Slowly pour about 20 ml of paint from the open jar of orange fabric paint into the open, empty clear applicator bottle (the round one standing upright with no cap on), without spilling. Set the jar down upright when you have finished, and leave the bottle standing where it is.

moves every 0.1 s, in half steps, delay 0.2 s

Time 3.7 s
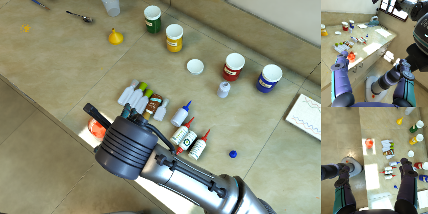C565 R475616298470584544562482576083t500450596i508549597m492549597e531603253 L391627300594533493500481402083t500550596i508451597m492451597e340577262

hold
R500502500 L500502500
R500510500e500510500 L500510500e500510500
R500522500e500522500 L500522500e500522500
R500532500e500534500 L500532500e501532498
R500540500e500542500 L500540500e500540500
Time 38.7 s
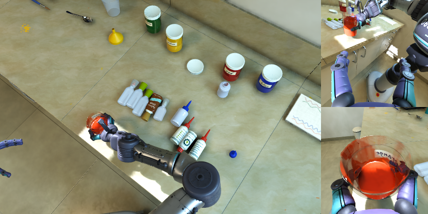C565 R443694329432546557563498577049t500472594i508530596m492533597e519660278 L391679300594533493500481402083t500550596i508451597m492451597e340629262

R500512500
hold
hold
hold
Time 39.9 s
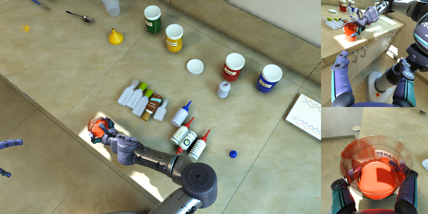C565 R443700329432546557563498577049t500472594i508530596m492533597e518664279 L391679300594533493500481402083t500550596i508451597m492451597e340629262

hold
hold
hold
hold
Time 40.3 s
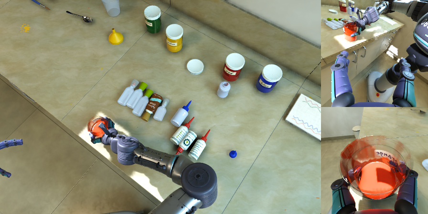C565 R443700329432546557563498577049t500472594i508530596m492533597e518664279 L391679300594533493500481402083t500550596i508451597m492451597e340629262

hold
hold
hold
hold
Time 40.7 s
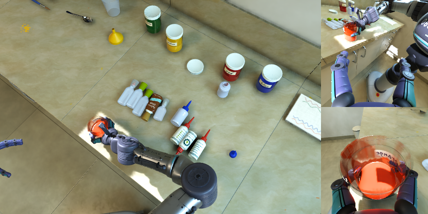C565 R443700329432546557563498577049t500472594i508530596m492533597e518664279 L391679300594533493500481402083t500550596i508451597m492451597e340629262

hold
hold
hold
hold
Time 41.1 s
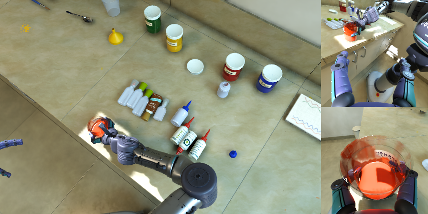C565 R443700329432546557563498577049t500472594i508530596m492533597e518664279 L391679300594533493500481402083t500550596i508451597m492451597e340629262

hold
hold
hold
hold
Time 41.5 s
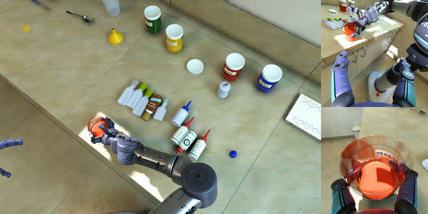C565 R443700329432546557563498577049t500472594i508530596m492533597e518664279 L391679300594533493500481402083t500550596i508451597m492451597e340629262

hold
hold
R500500500t500533487i500469492m500469493
Rt500512498i500489499m500489499
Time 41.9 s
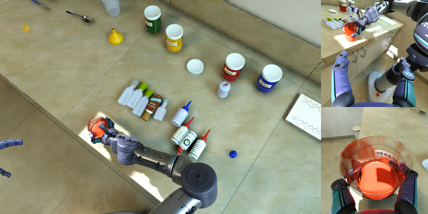C565 R443700329432546557563498577049t500472594i508530596m492533597e518664279 L391679300594533493500481402083t500550596i508451597m492451597e340629262

Rt500499500i500500501m500500501
Ri500501500m500501500
hold
Rt500501500i500500499m500499500
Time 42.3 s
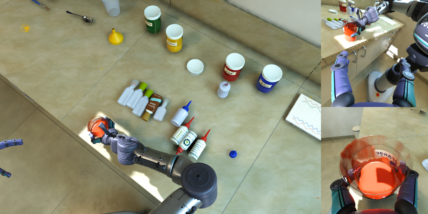C565 R443700329432546557563498577052t500470594i508531596m492534597e518664279 L391679300594533493500481402083t500550596i508451597m492451597e340629262

Rt500499500i500502500m500502500
Rt500493500i500506500m500506500
Rt500487501i500510501m500511500
Rt500488501i500512500m500510500
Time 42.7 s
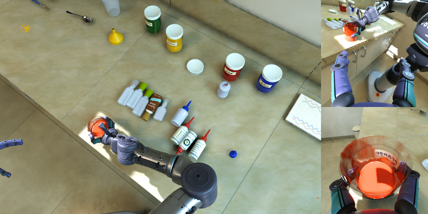C565 R443700329432546557563498577055t500468594i508533596m492536597e518664279 L391679300594533493500481402083t500550596i508451597m492451597e340629262

Rt500493501i500506500m500505500
Ri500501500m500500499
R501498498t500501501m500498500e503508495
R509494494t500497500i500503500m500502500
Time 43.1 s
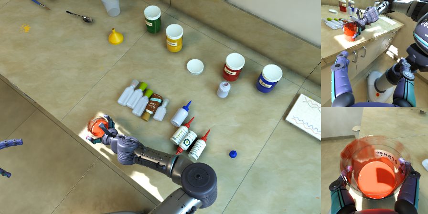C565 R443700329432546557563498577079t500456596i508545597m492547597e518664279 L391679300594533493500481402083t500550596i508451597m492451597e340629262

R516488486t500494500i500505500m500504500
R528472477i500505500
R539458467t500497500
R542444465
